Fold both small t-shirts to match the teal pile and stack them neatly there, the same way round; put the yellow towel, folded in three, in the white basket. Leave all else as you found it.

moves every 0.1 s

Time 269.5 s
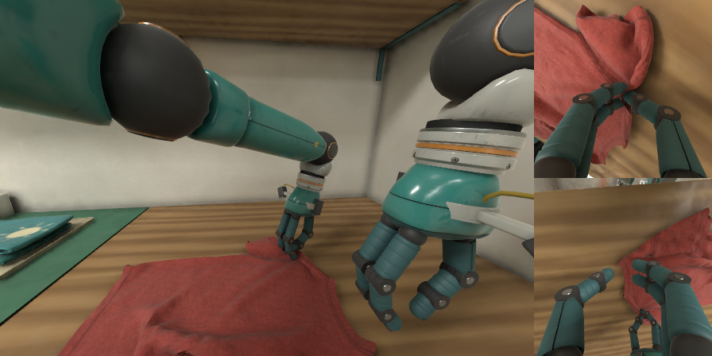C514 R536542286489599499401489491025t500479646i512520646m488520647e606480248 L515565336477597488578526557000t500509644i512497646m488498646e475490294 E518514

R485486491500493497500
R483487490501493496500
R482487490501493496500
R480488489500493497500
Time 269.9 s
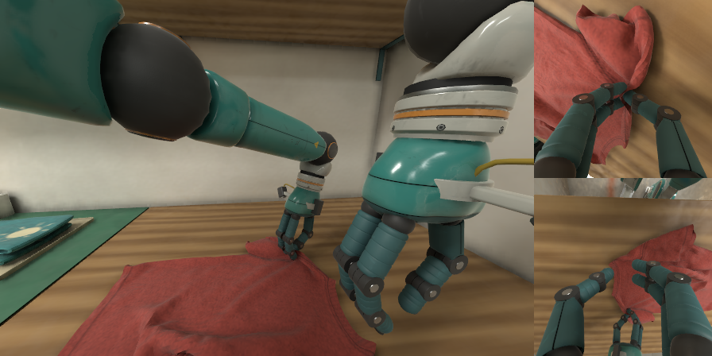C514 R529536282495600499402495480025t500479646i512520646m488520647e601475252 L515565336477597488578526557000t500509644i512497646m488498646e475490294 E518514

R479489488500494497500
R480491489501494497500
R482493491501495498500
R485495493500496498500
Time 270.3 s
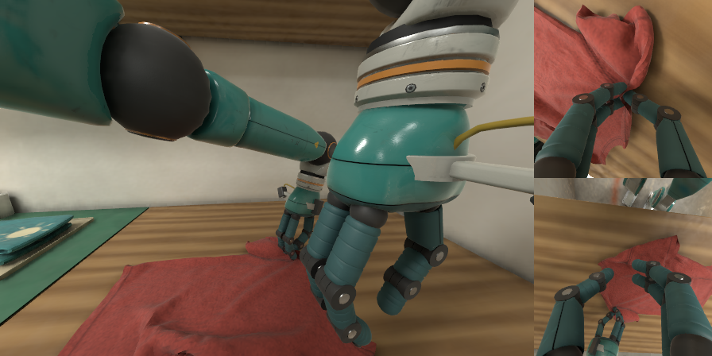C514 R521532277499600500404499472025t500479646i512520646m488520647e593473257 L515565336477597488578526557000t500509644i512497646m488498646e475490294 E518514

R489497494
R494498497500499500500
hold
hold
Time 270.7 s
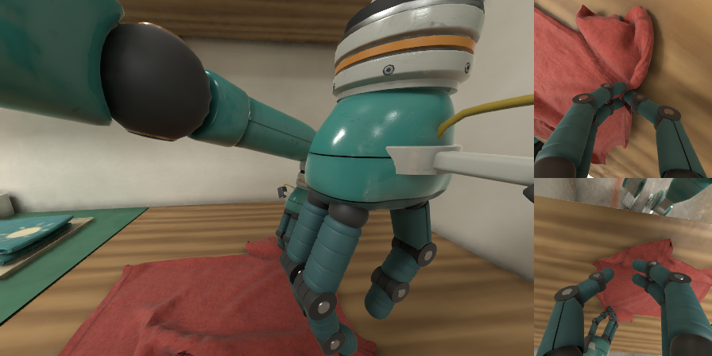C514 R518531276500600500405500470025t500479646i512520646m488520647e590472259 L515565336477597488578526557000t500509644i512497646m488498646e475490294 E518514

hold
L501501500t500478488i500517491m500517491
L501502501t500492495i500503496m500503496
Lt500507500i500487500m500487500
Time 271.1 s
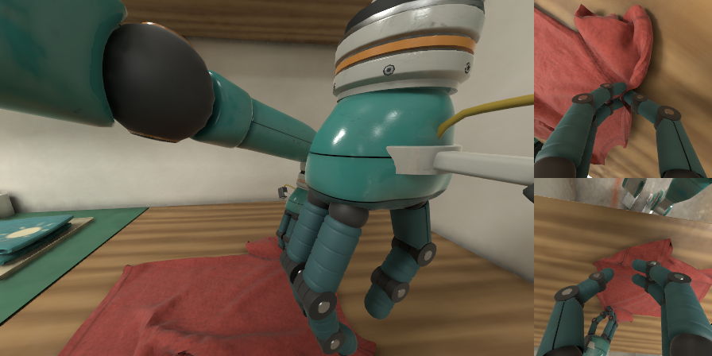C514 R518531276500600500405500470025t500479646i512520646m488520647e591472259 L515565337477597488578526557000t500508644i512496646m488496646e476490293 E518514

L501502500t500513501i500482500m500482500
L501501500t500516502i500481501m500481501
Lt500510501i500489501m500488501
Lt500504501i500496501m500496501
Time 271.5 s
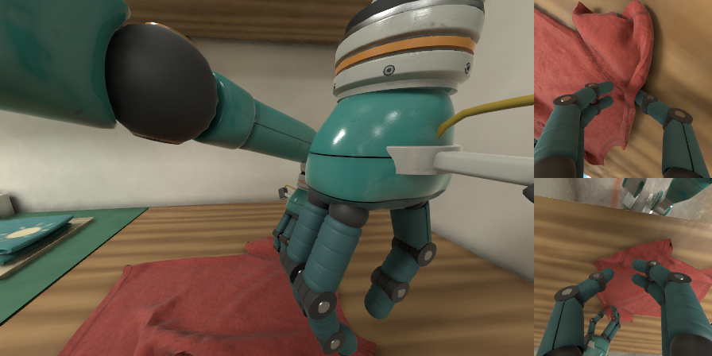C514 R518531276500600500405500470025t500479646i512520646m488520647e591472259 L516565337477597488578526557028t500523645i512478646m488478647e477491293 E518514

hold
Lt500499500m500501500
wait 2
R500501500500501500500t500497500i500503500m500503500 L502498501501500498500
R500503500500502500500 L504494502502500496500
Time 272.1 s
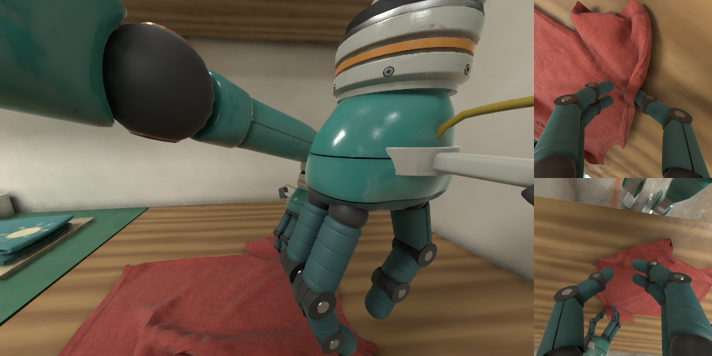C514 R518532276500600500404500471027t500477646i512521646m488521647e591472259 L516565337479597489579524557027t500522645i512479647m488479647e476490293 E518514

R501504500500504500500 L504489502503501493500
R502505500500506500500 L503484501503503492500
R508506500500508500500 L500476500503505491500
R514507500500510500500 L499471498503507491500
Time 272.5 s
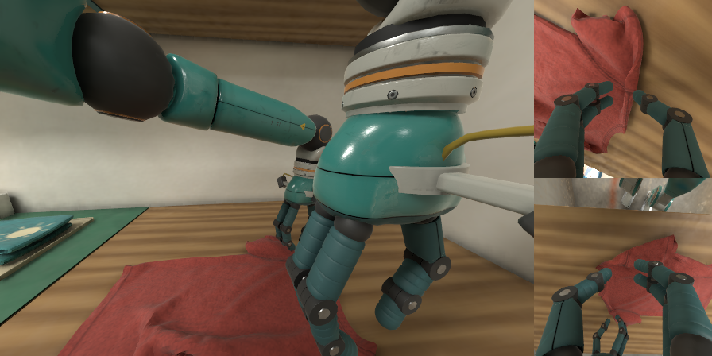C514 R520534276500600500402500480030t500476646i512523646m488523647e592473258 L518556337490599495584511553027t500522645i512479647m488479647e463485300 E518514

R516508500500510500500 L498476497503509493500
R514508500500508500500 L497485496502511495500
R512508500500506500500 L493491495500511497500
R511508500500506499500 L489492494499511498500
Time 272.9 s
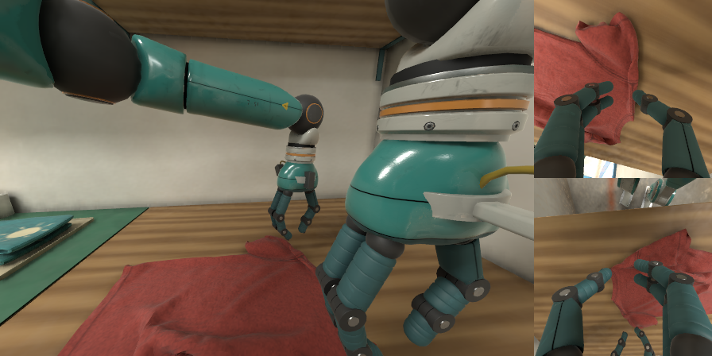C514 R526538276500600500400500492030t500476646i512523646m488523647e597475255 L515550336496600499592504540027t500522645i512479647m488479647e452480303 E518514

R511509500500506499500 L484494490500511499500
R510508500500505500500 L480495488500511499500
R509508499500505500500 L475496486500511499500
R509509499500506500500 L471496484500511499500
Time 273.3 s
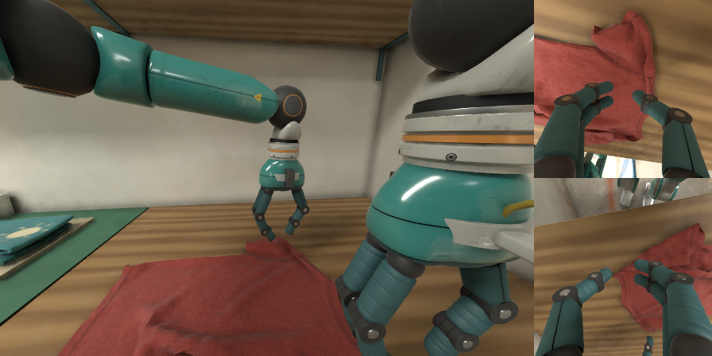C514 R530541275500600500400500500030t500476646i512523646m488523647e600477252 L506548330498600500597502524027t500522645i512479647m488479647e440478305 E518514

R508510499500506500500 L467497481500511499500
R507509499500505500500 L466497480499511499500
R506509499500504500500 L467498481499510499500
R505507499500504500500 L471499484500508499500
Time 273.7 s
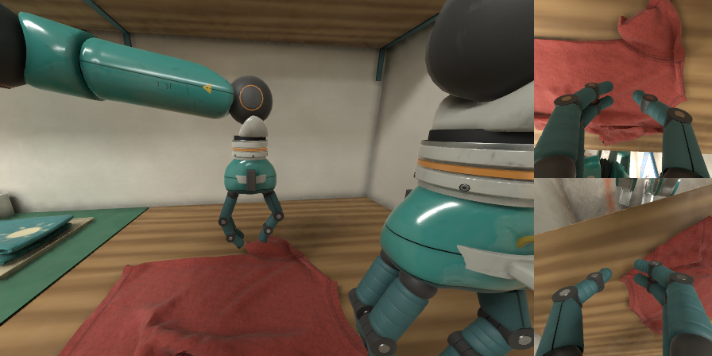C514 R533545275500600500400500507030t500476646i512523646m488523647e603479250 L492547322500600500600500509027t500522645i512479647m488479647e423476303 E518514

R503506499500503500500 L476500487500506500500
R501504500500502500500 L483499490499504500500
R501502500 L491500494499502500500
hold
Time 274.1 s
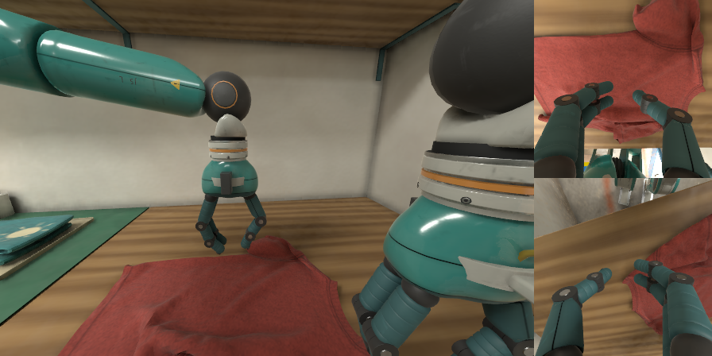C514 R534546275500600500401500510030t500476646i512523646m488523647e604481250 L486546319500600500600500504027t500522645i512479647m488479647e414475301 E518514

hold
L500500501
B500500501
B497501508
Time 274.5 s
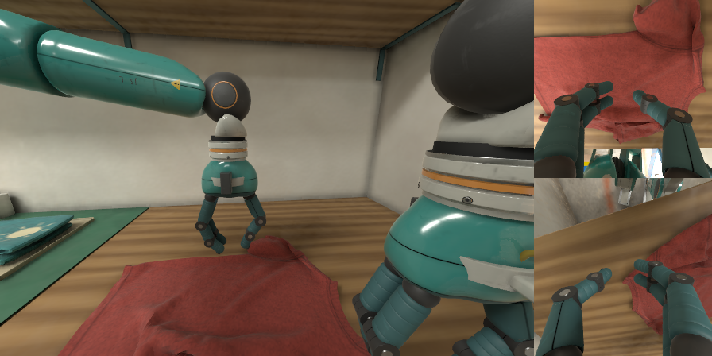C514 R534546275500600500400500510030t500476646i512523646m488523647e604480249 L486546319500600500600500504027t500522645i512479647m488479647e414475302 E517514

B493502522
B487503538
B483504553
B479504562
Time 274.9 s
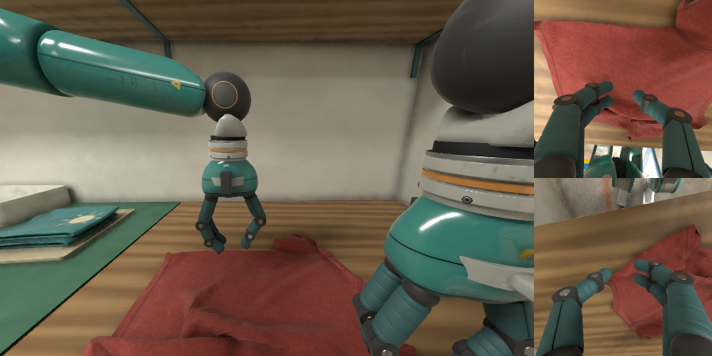C514 R534546275500600500400500510030t500476646i512523646m488523647e605480248 L486546319500600500600500504027t500522645i512479647m488479647e418475304 E517514

B477504569
B477504571
B478505569
B479504563
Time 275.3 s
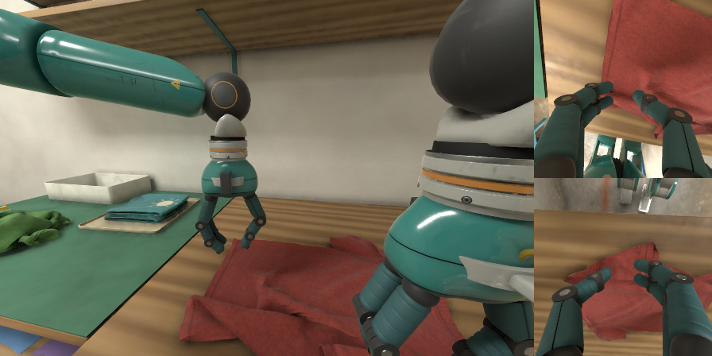C514 R534546275500600500400500510030t500476646i512523646m488523647e605480248 L486546319500600500600500504027t500522645i512479647m488479647e417475304 E518514

B482504553
B487503540
B492502525
hold
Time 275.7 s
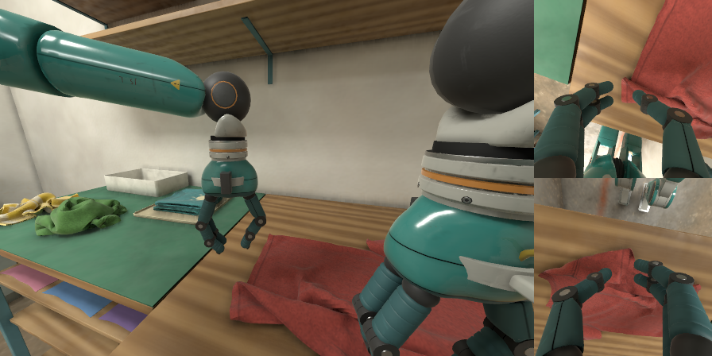C514 R534546275500600500400500510030t500476646i512523646m488523647e604480250 L486546319500600500600500504027t500522645i512479647m488479647e415475302 E518514

hold
hold
hold
hold
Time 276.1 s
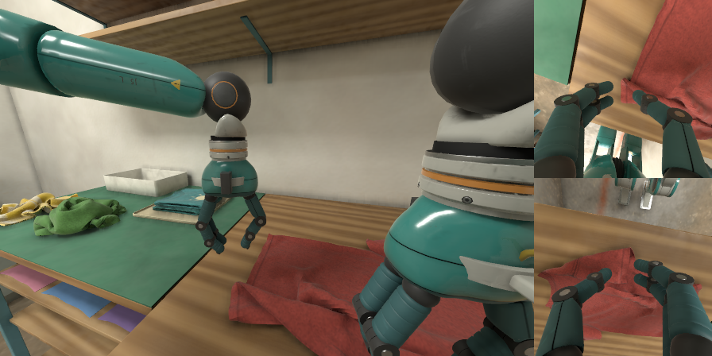C514 R534546275500600500400500510030t500476646i512523646m488523647e604480250 L486546319500600500600500504027t500522645i512479647m488479647e414475301 E517514

Ri500501500m500501500 Lt500499500i500501500m500501500
R500501501t500498500i500502500m500502500 L500501499500502500500t500498499i500502499m500502499
R499502501500499500500 L500502498500505499500t500494498i500506498m500505498
R498503501500498500500 L500502497500508499500t500498500i500502500m500502500
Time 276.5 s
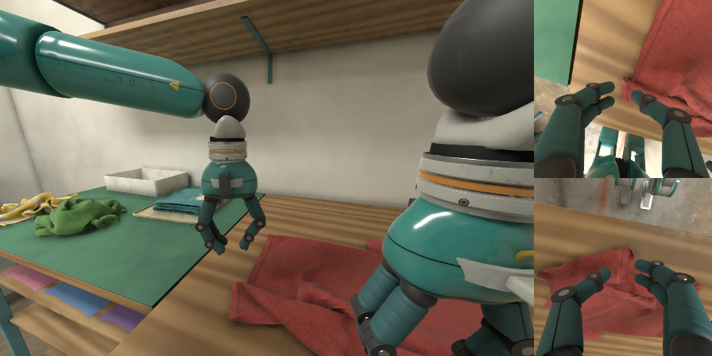C514 R533547275500600500400500509034t500474646i512525647m488525647e603481250 L486547318501600500600499499020t500519644i512482646m488482646e414475301 E517514

R498504502500498499500 L500503496499510499500t500495499i500504499m500504499
R498505502500498499500 L501505495499512498500t500502501i500498501m500498501
R498506503500497499500 L501507495499514498500i500499501m500499501
R498508503500497499500 L500507495500516498500
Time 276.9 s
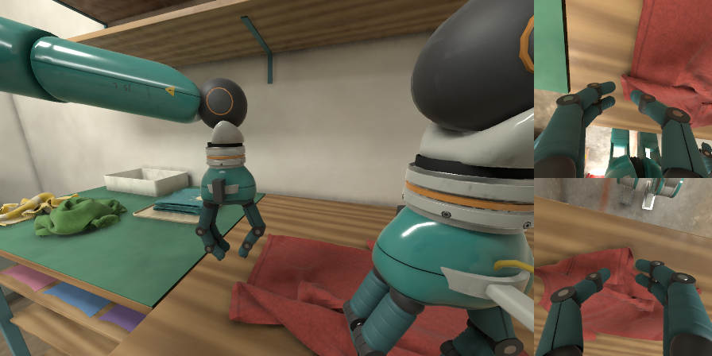C514 R533549276501600500400501505034t500474646i512525647m488525647e602482251 L486549316503600498598497480021t500519645i512481647m488481646e413476301 E518514

R498509502500497499500 L500508495499516498500
R498509501500497500500 L500509496499515498500
R499510502500497500500 L500510497499515497500
R499511502500497499500 L500510497500515497500
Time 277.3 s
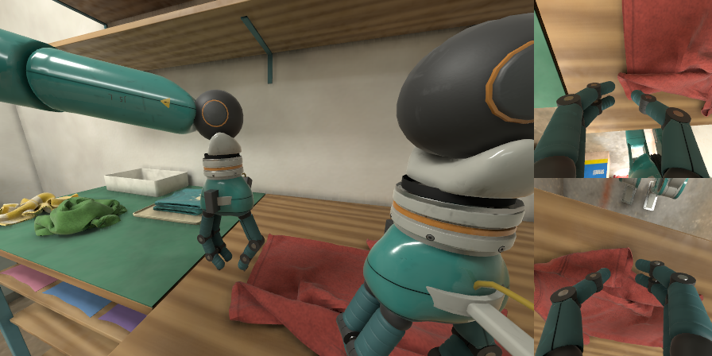C514 R532554277502600500400502501034t500474646i512525647m488525647e600484252 L486553315506600496591493458022t500520645i512481647m488481647e412478300 E518514

R499511501500497499500 L500510498500515498500
R499511500501497499500 L500511499499515498500
R499512500501497499500 L500512499499514498500
R499513500 L500513499500509499500
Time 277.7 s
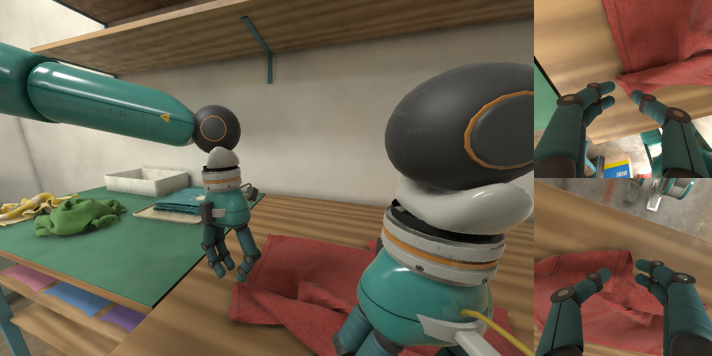C514 R532559277504600500400504496034t500474646i512525647m488525647e599487252 L487558314508600495580491440022t500520645i512481647m488481647e411481300 E518514

R500513501 L500513500500504499500
R500515500 L500515500
R500516500 L499516500
R500514500 L500514500
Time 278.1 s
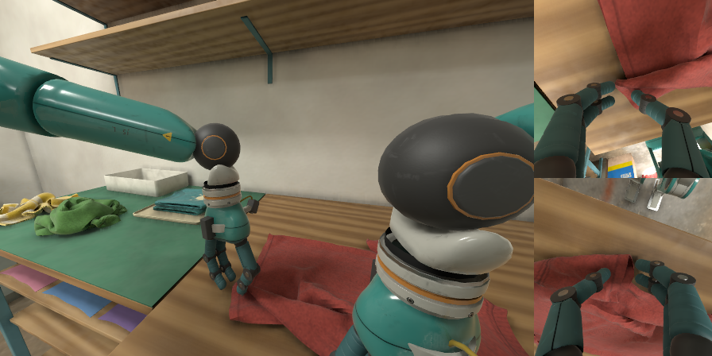C514 R532565277504600500400504496034t500474646i512525647m488525647e598491252 L486564314508600494579490439022t500520645i512481647m488481647e412485300 E518514

R500511500 L500512500
R500508500 L500509500
R500506500 L500506500
R500505499
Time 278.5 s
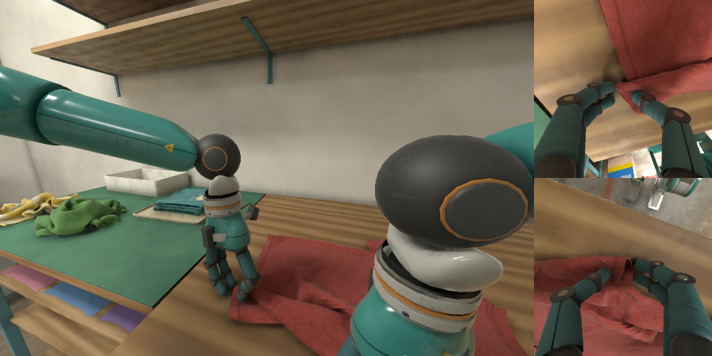C514 R532567278504600501400504496034t500474645i512525646m488525647e598492252 L487567314508600494579490439022t500520645i512481647m488481647e412487300 E518514

hold
hold
Rt500505500i500496500m500495500 L500502500t500496500i500505500m500505500
hold
Rt500502500i500496500 Lt500496500i500505500m500505500
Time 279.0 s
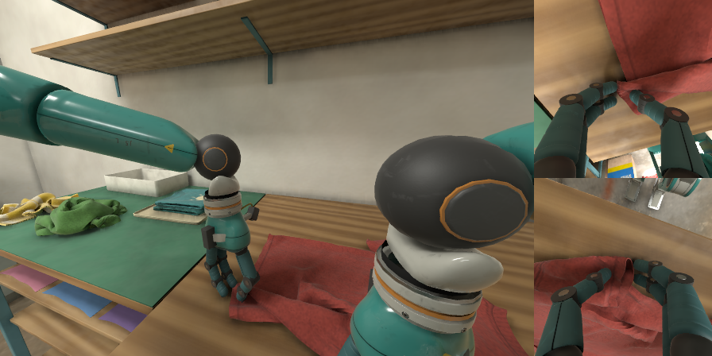C514 R532567278504600501400504496029t500475645i512522646m488521646e598493252 L487567314508600495579490439016t500518645i512485647m488485647e412487300 E518514

R500505500499500501500t500499500i500496500m500495500 Lt500496500i500505500m500505500
Rt500498500i500496500m500495500 Lt500496500i500505500m500505500
Ri500496500 Lt500495500i500505500m500505500
R501504499i500496500m500496500 L499502501500500501500t500495500i500505500m500505500
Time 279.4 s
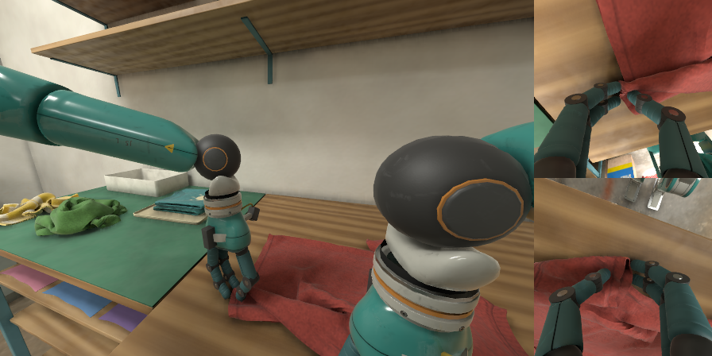C514 R531567278504600501400504496027t500474645i512518646m488517646e597493252 L487567314508599494579490439007t500514645i512490647m488490647e412487300 E518514

Ri500496500m500496500 L499502501t500495500i500505500m500505500
Rt500499501i500496500m500496500 Lt500501500i500505500m500505500
Ri500496500m500496500 Lt500501500i500505500m500505500
Rt500498501i500496500m500496500 Li500506500m500505500
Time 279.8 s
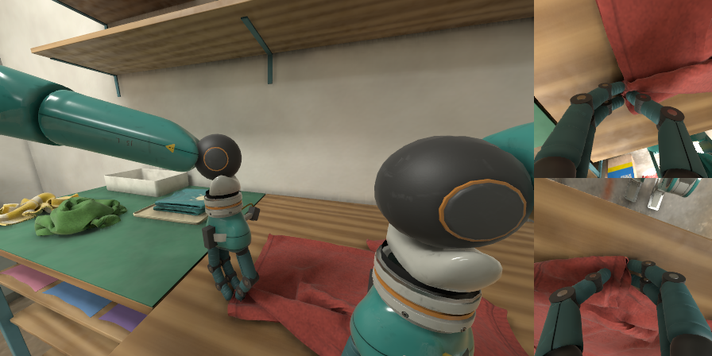C514 R532567278504600501400504496022t500474645i512514646m488512646e598493252 L487567314508600494579490439001t500513645i512495647m488495647e413487300 E518514

Ri500496500m500496500 Li500501500m500501500
Ri500496500m500496500 Lt500489496i500508496m500507496
Ri500496500m500496500 Lt500479490i500515491m500515491
Ri500496500m500495500 Lt500473485i500520488m500519488
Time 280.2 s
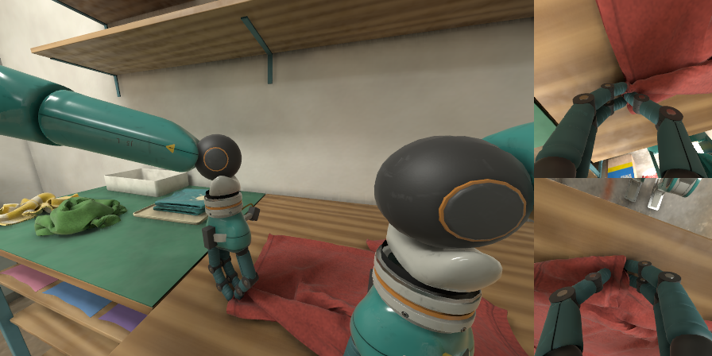C514 R532567278504600501400504496017t500474645i512509646m488508646e598493252 L487567314508600494579490439000t500510644i512499646m488499645e413487300 E518514

Ri500496500m500495500 Lm500518490
Ri500496500m500495500 Lt500477487i500518490
Ri500496500m500495500
Ri500495500m500495500
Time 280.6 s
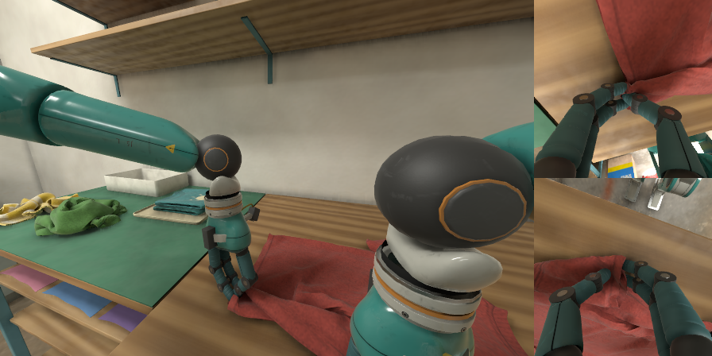C514 R532567278504600501400504496012t500474645i512505646m488503647e598493252 L487568314508600494579490439000t500508643i512499645m488503643e413487300 E518514

Ri500495500m500497500
Rt500499501i500499500m500499500
Rt500510498i500493496m500492496
Rt500520493i500486492m500485491
